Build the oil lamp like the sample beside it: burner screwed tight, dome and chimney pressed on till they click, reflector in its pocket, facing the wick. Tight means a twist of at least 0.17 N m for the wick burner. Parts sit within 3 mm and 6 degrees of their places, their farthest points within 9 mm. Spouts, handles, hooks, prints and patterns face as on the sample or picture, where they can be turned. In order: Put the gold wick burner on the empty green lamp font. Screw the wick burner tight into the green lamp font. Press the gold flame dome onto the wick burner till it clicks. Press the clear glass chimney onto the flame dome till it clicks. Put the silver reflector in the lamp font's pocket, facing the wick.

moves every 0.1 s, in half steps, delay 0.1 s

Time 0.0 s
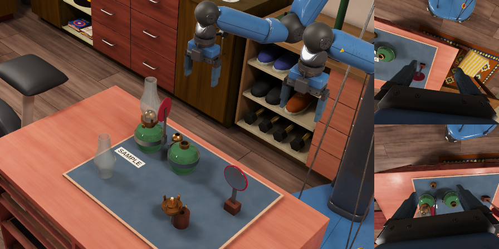C536 R523714610500600500581500441094e596676635 L590695542500600500581500441094e662661565

hold
B501499499
B505495497
R500500500 B510490495
B514484493
B518480490
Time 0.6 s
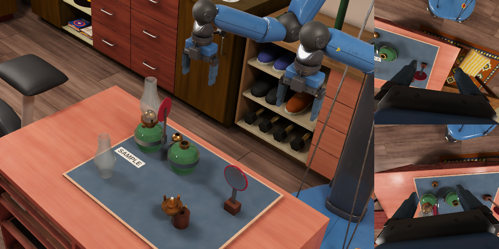C536 R519714611500600500580500440094e591676636 L584695542499600500580500440094e656661565

B522476488
B525472486
B528469484
B530467483
B531465482
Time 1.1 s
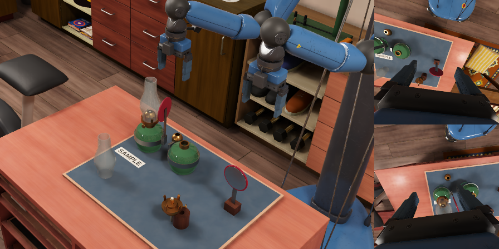C536 R493714620500600500576500435094e570676639 L554695547500600500576500435094e630661565

B532464482
B532464482
B532464482
L502498501 B531465482
B530468483
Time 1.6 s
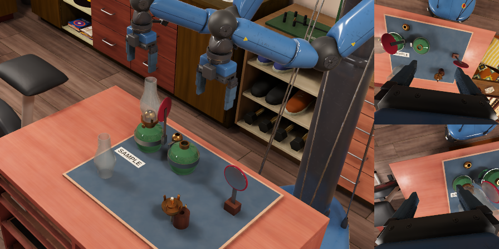C536 R468714630500600500572500430094e544676645 L524695554500600500572500430094e599661567

B527470484
B524473486
B521477488
B518481491
B514485493
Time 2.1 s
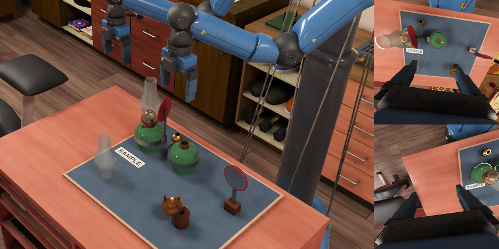C536 R448715640500600500568500427094e526676650 L499695561500600500568500427094e577661570

B509490495
B504495497
hold
hold
hold
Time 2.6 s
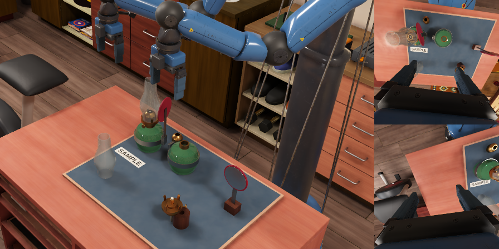C536 R446714642500600500567500426094e522676652 L497695562500600500567500426094e572661570

hold
hold
L497502497
L501504480
L506510458
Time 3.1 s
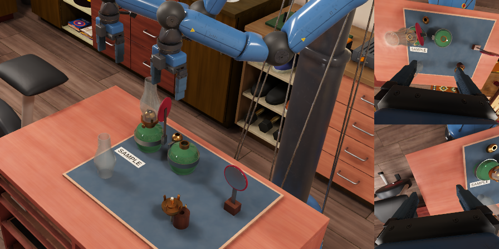C536 R445715642500600500567500426094e522676652 L497696560500600500567500426094e572661570

L511516432500502500500
L513522408500504500488
L512526396500514500500
L512528396500526497500
L511528398500532497500
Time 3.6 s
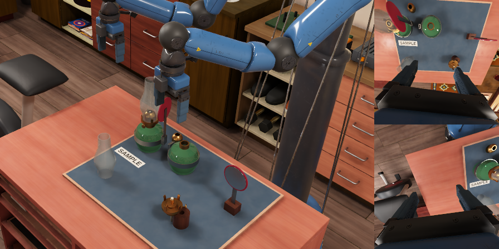C536 R446714641500600500567500426094e522676652 L500703533501600500556500417082e574660559

L512530399500532497500
L514532400500532497500
L513534405500532497500
L509536422500526500500
L507534444500516500500
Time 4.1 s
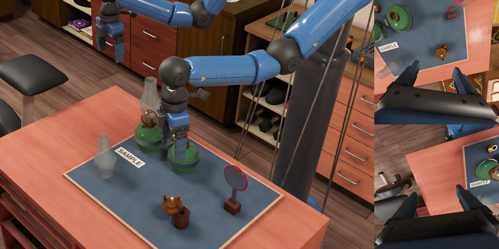C536 R446714641500600500567500426094e522676652 L504713508504600501531500405082e572654546

L506524471498508499500
L502510491
L500504500
hold
hold
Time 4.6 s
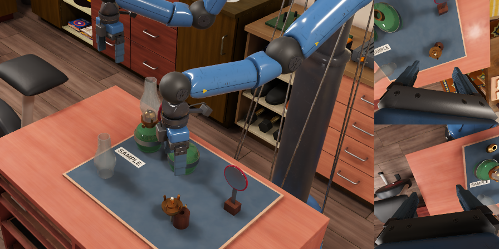C536 R446714642500600500567500426094e522676652 L504715505504600500529499404082e571652544

hold
hold
hold
hold
L503498503
hold
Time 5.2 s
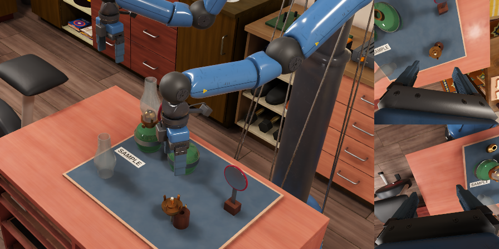C536 R446714641500600500567500426094e522676652 L504715505504600500529499404082e572652544

hold
L500500500
hold
hold
R500508500e500508500 L500506500e500508500
R500520500e500522500 L500520500e500522500
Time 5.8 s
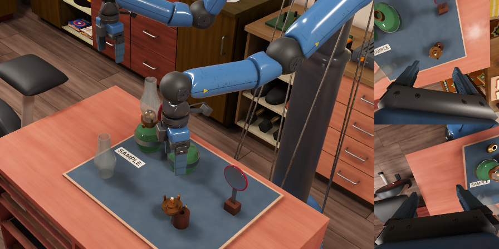C536 R446715641500600500567500426094e522676652 L504716506504600500529499404082e572653544

R502534501e500536500 L500534500e500536500
R500544500e502542501 L500544500e500542500
R500554500e503542500 L500554500e500542500
R500548500e503542500 L500550500e500540500
R500542500e500540500 L500542500e500540500
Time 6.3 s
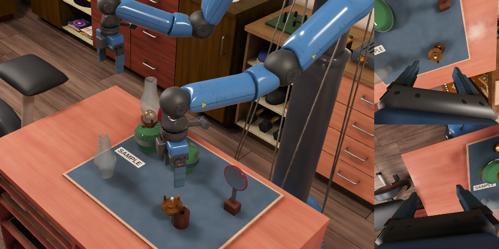C536 R446728641500600500567500426094e523687652 L504729506504600500529499404082e572664544

R500538500e500540500 L500538500e500542500
R502538501e500542500 L502538501e502542501
R500538500e500540500 L502538501e502542501
R500538500e500540500 L500538500e500540500
R500538500e500540500 L500540500e500540500
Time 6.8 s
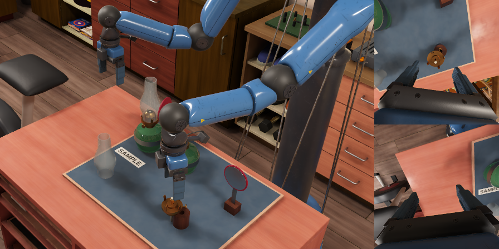C536 R446739641500600500567500426094e523699652 L504740506504600500529499404082e572675544

R500534500e500540500 L500536500e501542498
R500524500e497536500 L500524500e503540500
hold
hold
R502500501
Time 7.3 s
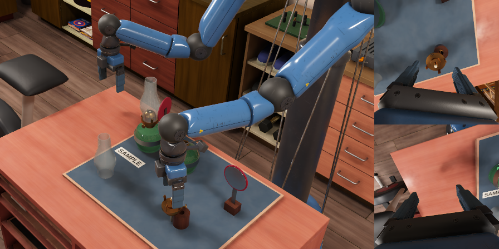C536 R445744641500600500567500426094e522706652 L504745506504600500529499404082e572682544

hold
hold
L500516503
L500532503
L500542503
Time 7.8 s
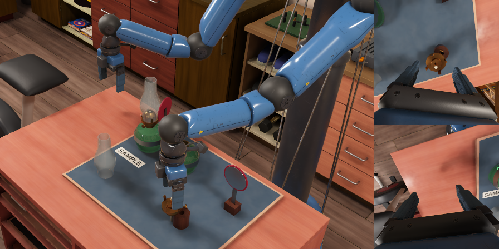C536 R446744642500600500567500426094e522706652 L504749506504600500529499404082e572682544

L502546501
L502542501
L501532498500502500460
L501518498500502500460
L500510500502500501460
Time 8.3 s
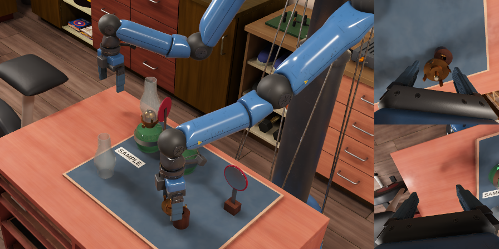C536 R446744642500600500567500426094e522706652 L504759506505600500529499404082e570679543

hold
L502500501500500500460
L502498501499500502490
L500498500500500500490
L501500498500500500490
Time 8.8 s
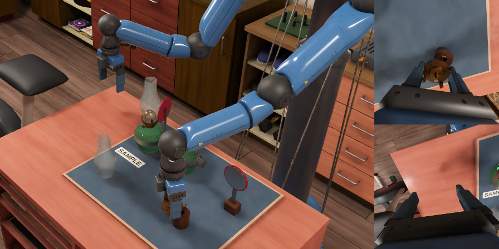C536 R446744642500600500567500426094e522706652 L504759506504600501529499404058e570680543

hold
L502500501
hold
hold
R500496500 L502496501
R500484500e500486500 L502484501e497484500
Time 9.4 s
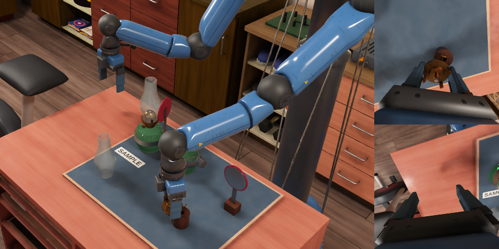C536 R446744642500600500567500426094e522706652 L504759506503600500529499404058e570680543

R500468500e500468500 L500468500e496464499
R502456501e500458500 L501454498e498456499
R503448500e498456499 L503446500e502462501
R503448500e498458499 L502446501e503462503
R500454500e498458499 L502454501e500460500
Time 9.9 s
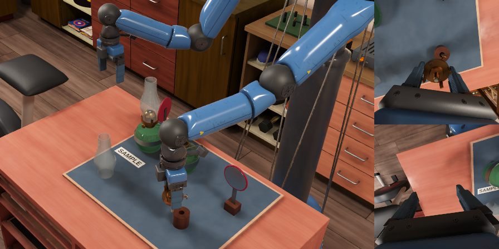C536 R446732641500600500567500426094e522695652 L504747506503600500529499404058e571670543

R500458500e500458500 L500458500e497458500
R500460500e500460500 L500460500e497456500
R500460500e500458500 L500458500e498456499
R502460501e500458500 L500460500e497456500
R502468501e503460500 L500468500e496452499
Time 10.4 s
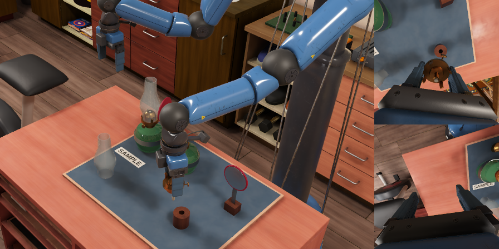C536 R446719641500600500567500426094e522683652 L504735506504600500529499404058e570658543

R500484500e503476500 L502484501e496468499
Le497490500
hold
R500500500
hold
